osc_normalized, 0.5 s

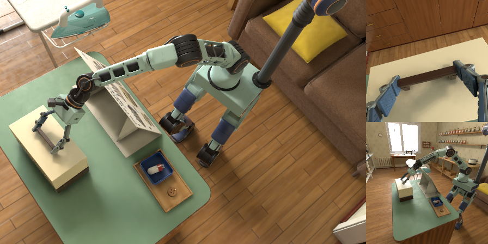R 758 -304 190, 73 -9 -67, -14 -99 -1, 103. Camera 986 271 1511, -43 -17 -89, -63 76 16

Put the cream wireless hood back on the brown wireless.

[0.003, -0.003, -0.069, 0.000, 0.000, 0.000, -0.31]
